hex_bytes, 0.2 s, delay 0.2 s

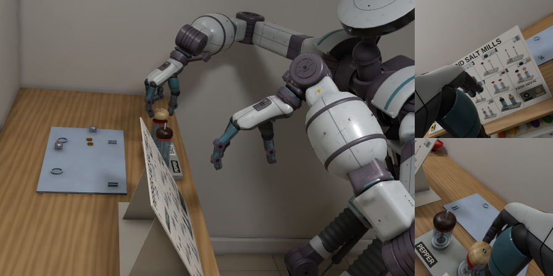R -66 650 1582, 7 99 -11, -85 0 -52, 30, tips 22 23 153, 22 91 154, 9 56 79. L 164 557 1125, 0 100 0, 95 0 31, 119, tips 22 14 152, 30 -130 154, 6 -130 154. Base. Camera 809, 6 42 91, 99 -13 0

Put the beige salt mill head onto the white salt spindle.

7FB800830800800800E047EC7F7802800800800800800800800800800800800800000800800800800800800800800800800800800
